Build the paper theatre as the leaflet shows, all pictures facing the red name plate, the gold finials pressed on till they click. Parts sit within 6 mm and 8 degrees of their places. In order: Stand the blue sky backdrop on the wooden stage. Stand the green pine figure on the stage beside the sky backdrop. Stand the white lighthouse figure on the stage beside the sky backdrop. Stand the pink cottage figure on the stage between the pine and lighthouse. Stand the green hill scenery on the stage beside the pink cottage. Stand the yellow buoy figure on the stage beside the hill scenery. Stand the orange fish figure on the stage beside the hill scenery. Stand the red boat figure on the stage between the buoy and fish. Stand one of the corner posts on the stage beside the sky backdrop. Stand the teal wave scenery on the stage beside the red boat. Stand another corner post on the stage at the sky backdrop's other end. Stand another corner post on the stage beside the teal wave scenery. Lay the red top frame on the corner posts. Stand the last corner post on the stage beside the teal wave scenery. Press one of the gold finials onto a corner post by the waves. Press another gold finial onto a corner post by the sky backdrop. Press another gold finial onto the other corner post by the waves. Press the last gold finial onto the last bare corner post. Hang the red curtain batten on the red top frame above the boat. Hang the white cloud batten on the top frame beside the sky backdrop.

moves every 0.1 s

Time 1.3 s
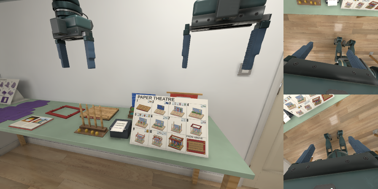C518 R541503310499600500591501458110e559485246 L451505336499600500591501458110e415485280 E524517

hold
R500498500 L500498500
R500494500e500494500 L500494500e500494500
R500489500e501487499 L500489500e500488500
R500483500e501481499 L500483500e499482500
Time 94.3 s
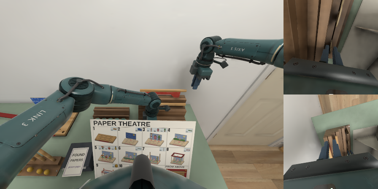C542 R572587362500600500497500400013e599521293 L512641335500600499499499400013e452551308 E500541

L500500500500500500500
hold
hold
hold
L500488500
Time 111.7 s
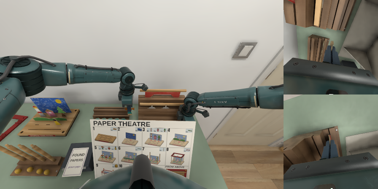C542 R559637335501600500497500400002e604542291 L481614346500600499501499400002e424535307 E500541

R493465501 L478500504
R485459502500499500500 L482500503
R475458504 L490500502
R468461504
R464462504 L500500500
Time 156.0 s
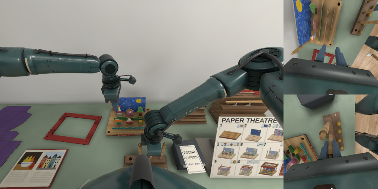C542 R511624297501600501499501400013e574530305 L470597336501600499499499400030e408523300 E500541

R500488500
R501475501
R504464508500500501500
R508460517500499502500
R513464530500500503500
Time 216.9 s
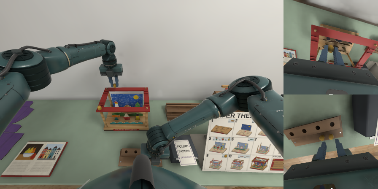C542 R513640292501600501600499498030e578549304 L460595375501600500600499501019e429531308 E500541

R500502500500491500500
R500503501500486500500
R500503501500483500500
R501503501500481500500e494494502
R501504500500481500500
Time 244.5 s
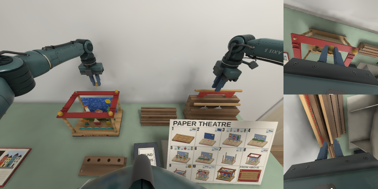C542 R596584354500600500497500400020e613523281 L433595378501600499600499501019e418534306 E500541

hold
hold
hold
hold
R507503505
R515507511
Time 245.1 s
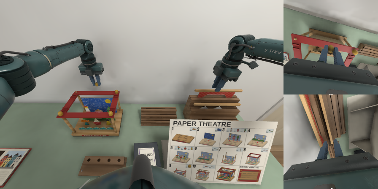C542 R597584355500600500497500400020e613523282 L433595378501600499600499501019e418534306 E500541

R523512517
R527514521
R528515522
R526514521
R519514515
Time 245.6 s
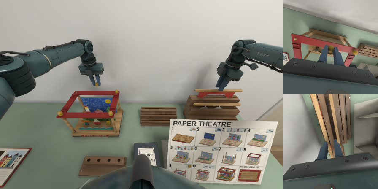C542 R610591364500600500497500400020e605530290 L433595378500600499600500501019e418534306 E500541

R511515508
R505515503
R502513501
R500508501
hold
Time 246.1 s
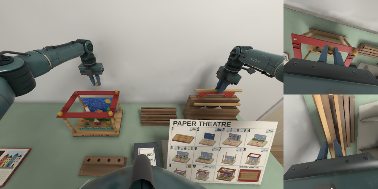C542 R613598366500600500497500400020e602534293 L433595378501600499600499501019e418534306 E500541

hold
R500499500500500500480
hold
hold
R500500500
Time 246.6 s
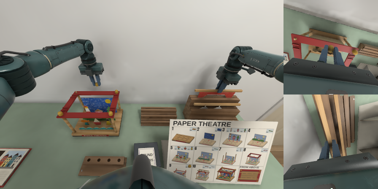C542 R613598367500600500497500400011e602534293 L433595378501600499600499501019e418534306 E500541

hold
hold
R500488500
R498476500
R489467498501500500500
R476468496502500500500
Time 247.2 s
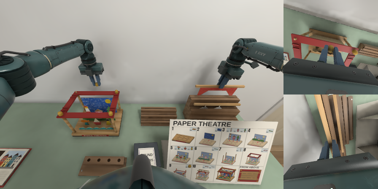C542 R610588366500600501497501400011e603530292 L433595378501600499600499501019e418534306 E500541

R462478494503500500500
R451490493503500501500
R446497493503499501500e503489495
R445497493504499500500e499488498
R444498492504500500500e496489500
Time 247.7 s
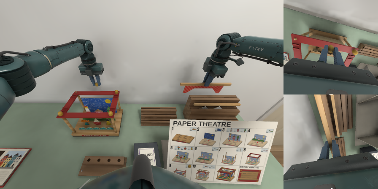C542 R585583363501600508498508400011e606523288 L433595378501600499600499501019e418534306 E500541

R444498492504500500500
R445497492503500501500
R445497493504499501500
R445498492504499500500
R445498492504500500500
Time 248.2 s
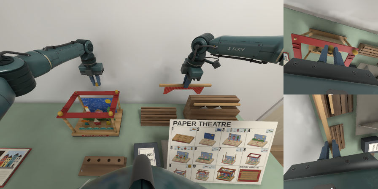C542 R556582360501599515498515401011e600519291 L433595378500600499600500501019e418534306 E500541

R445497493504500500500e476490512
R445497493504500501500e473491513
R445497493504499500500e470492513
R445498492504499500500e469494512
R445497492504500500500e466495512
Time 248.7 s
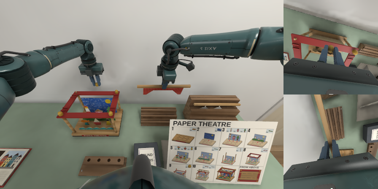C542 R527581357501598522498522402011e586515298 L433595378500600499600500501019e418534306 E500541

R446498492504500501500e465494510
R449498493504500501500
R454498494503499500500
R464498495502499500500
R475499497502500500500
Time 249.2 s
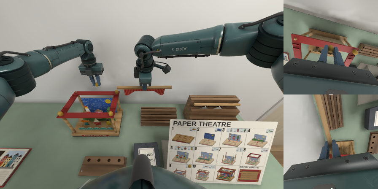C542 R504580354501596527499527404011e569513303 L433595378501600499600499501019e418534306 E500541

R488499498
R496499499
hold
hold
hold
B500504500
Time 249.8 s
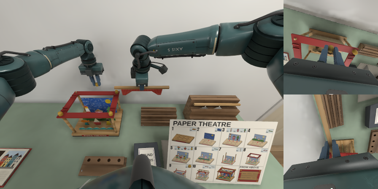C542 R502580353501596528499528404011e566513303 L433595378501600499600499501019e418534306 E500541

B499510500
B498517500
R498500500 B498523499
B497529499
B497533499
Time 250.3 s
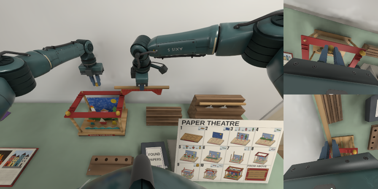C542 R502580354501596528499528404011e567513303 L433595378500600499600500501019e419534306 E500541

B497535500
B497535500
B497534499
B497532499
B497529499
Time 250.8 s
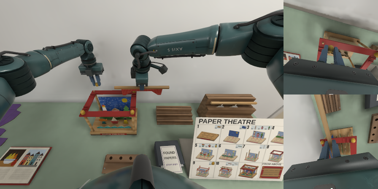C542 R502580354501596528499528404011e568513303 L433595378501600499600499501019e420534306 E500541

B497524500
B498518500
B499510500
hold
hold
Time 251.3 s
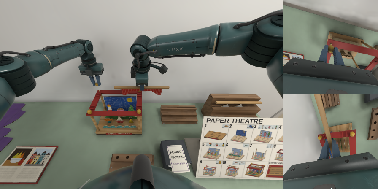C542 R502580354501596528499528404011e566513303 L433595378501600499600499501019e418534306 E500541

hold
hold
hold
L500508498
L500516497
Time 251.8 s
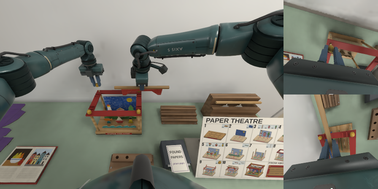C542 R502580354501596528499528404011e566513303 L433597378500600499600500501019e418534306 E500541

L500518497
L500514499
L500510499
L500508500
L500506500
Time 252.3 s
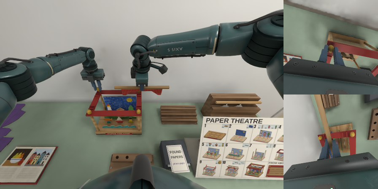C542 R502580354501596528499528404011e566513303 L433604377500600499600500501019e417538305 E500541

L501505500
L501504500
L500505500
hold
hold
L499495500
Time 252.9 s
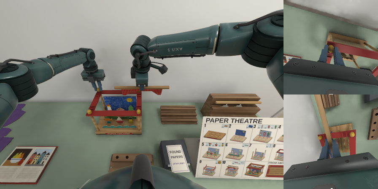C542 R502580354501596528499528404011e566513303 L433604378501600500600499501019e417538306 E500541

L499486501
L499479503
L500481503
L500489502
hold
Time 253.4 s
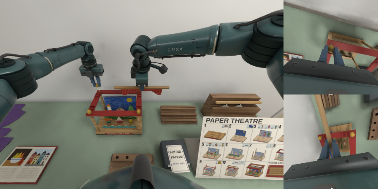C542 R502580354501596528499528404011e566513303 L433597378501600499600499501019e418535306 E500541

hold
hold
L501507497
L501515496
L500517497
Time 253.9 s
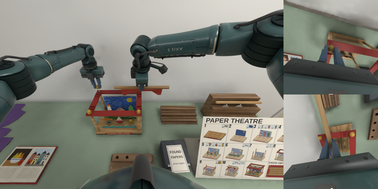C542 R502580354501596528499528404011e566513303 L433601377500600499600500501019e417536305 E500541

L500513498
L501509499
L501507500
L500506500
L500505500
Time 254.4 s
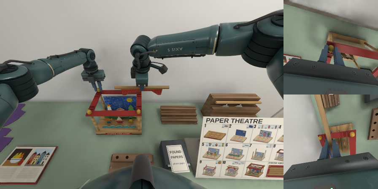C542 R502580354501596528499528404011e566513303 L433605377500600499600500501019e417539305 E500541

hold
hold
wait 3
L501500500
Le503497501
hold
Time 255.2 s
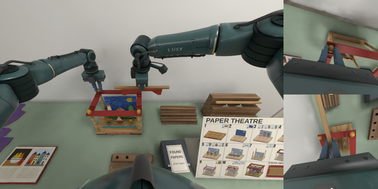C542 R502580354501596528499528404011e566513303 L434605377500600499600500501019e417539305 E500541

hold
hold
L500502500
L500504500
L500506500
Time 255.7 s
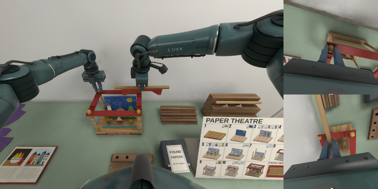C542 R502580354501596528499528404011e566513303 L434606377500600499600500501019e417539305 E500541

L500507500
L500509500
L499511500
L499511499
hold
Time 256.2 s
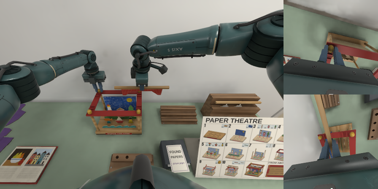C542 R502580354501596528499528404011e566513303 L434606378501600500600499501019e417540306 E500541

L499506499
L499502499
L499498500
L499495500
hold
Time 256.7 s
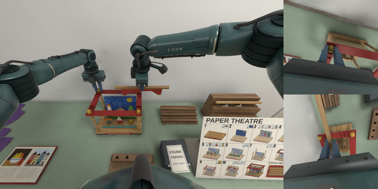C542 R502580354501596528499528404011e566513303 L434605377500600499600500501019e417539305 E500541

hold
hold
L500499500
hold
L500500500
L500502500
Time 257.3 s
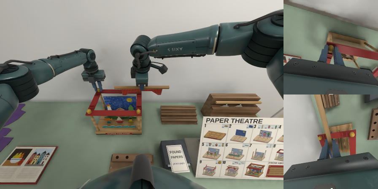C542 R502580354501596528499528404011e566513303 L434605377500600499600500501019e417539305 E500541

L500504500
L500503500
hold
L500500500500501500510
hold
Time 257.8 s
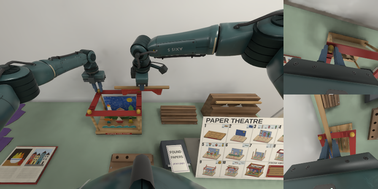C542 R502580354501596528499528404011e566513303 L434606377500600499600500500025e417540305 E500541

L500500500500500500500
hold
L500499500
Re500500500 L500490499e499491500
R498500500 L499479498
R490500497 L494469493
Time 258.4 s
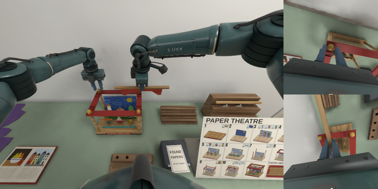C542 R501580354501596528499528404011e566513303 L434602377500600499600500501029e416537305 E500541

R480501495 L488466485
R467501492 L478473474
R459501490 L472482465
R454502489 L469488460e453488467
R452503489 L469488460
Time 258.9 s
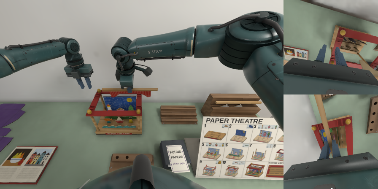C542 R485581350501596527499527404011e551514304 L423590363501600500600499501029e396529294 E500541

R454509489 L469489460
R458518490 L469489461
R470527493 L470489463
R484532496 L474490468
R495529499 L481493475
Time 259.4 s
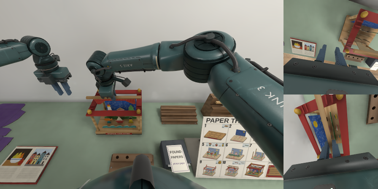C542 R467591346501596527498527404011e534522303 L408584344501600500600499501029e379527276 E500541

R499522500 L487495483
R501511500 L493498491
R500503500
hold
L500500500
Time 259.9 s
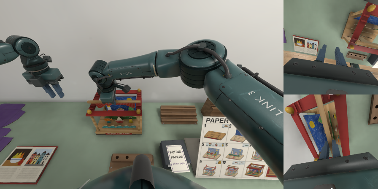C542 R466597346501596528498528404011e533526303 L404583339501600499600499501029e376528271 E500541

R500501500
R500504500
R501508500
R501510501
R501510501
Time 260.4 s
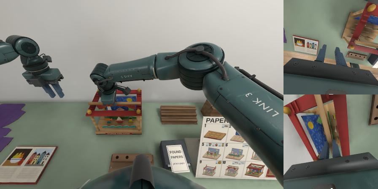C542 R467600346501596527498527404011e533527303 L404583339501600499600499501029e376528271 E500541

R500508500
R500506499
R500504498
R500504498
R500503498
